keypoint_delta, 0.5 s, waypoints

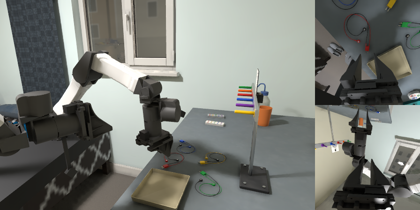R -157 241 601, 73 0 69, -69 5 73, 20. L 20 382 708, 6 100 3, 65 -2 -76, 36. Camera 446, -1 28 96, 100 2 0

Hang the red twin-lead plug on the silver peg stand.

R500500500 L497523501498500504506500495
